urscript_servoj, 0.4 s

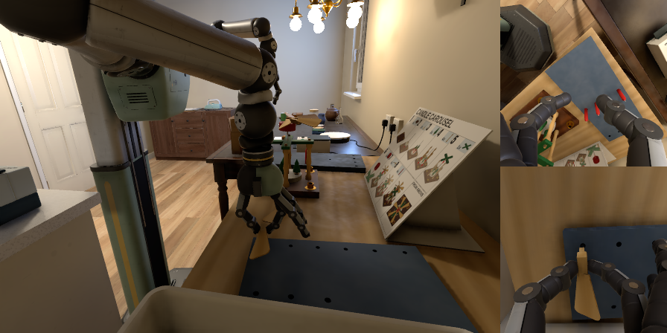R joints 107 79 -124 121 -71 -6 136, 390 -397 76, 3 3 -100, 100 -9 3, 8, tips 0 -14 145, 23 86 141, 0 11 147, -23 87 141. L joints 144 57 -134 119 -80 24 -2, 446 340 282, 1 0 -100, 83 56 1, 30, tips 0 25 145, 23 -102 129, 0 -23 147, -23 -101 130. Torso joints 744. Base. Camera 389 -868 371, -4 95 -32, 100 3 -5
servoj([1.8669, 1.3720, -2.1613, 2.1192, -1.2399, -0.1027, 2.3729]) # right
rq_move(240) # right
set_thumb([0.000, -0.014, 0.145]) # right
set_index([0.023, 0.086, 0.141]) # right
set_middle([0.000, 0.011, 0.147]) # right
set_ring([-0.023, 0.087, 0.141]) # right
servoj([2.5137, 0.9938, -2.3413, 2.0803, -1.4009, 0.4266, -0.0379]) # left
rq_move(195) # left
set_thumb([0.000, 0.025, 0.145]) # left
set_index([0.023, -0.102, 0.129]) # left
set_middle([0.000, -0.023, 0.147]) # left
set_ring([-0.023, -0.101, 0.130]) # left
set_torso([0.744])
set_base([0.000, 0.000, 0.0000])

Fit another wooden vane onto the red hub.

servoj([2.0037, 1.3694, -2.0302, 2.1958, -1.4530, 0.0580, 1.9931]) # right
rq_move(255) # right
set_thumb([0.000, -0.009, 0.143]) # right
set_index([0.023, 0.082, 0.143]) # right
set_middle([0.000, 0.003, 0.143]) # right
set_ring([-0.023, 0.082, 0.143]) # right
servoj([2.5124, 0.9933, -2.3417, 2.0790, -1.4000, 0.4261, -0.0385]) # left
rq_move(194) # left
set_thumb([0.000, 0.024, 0.145]) # left
set_ring([-0.023, -0.103, 0.129]) # left
set_base([0.000, 0.000, 0.0001])
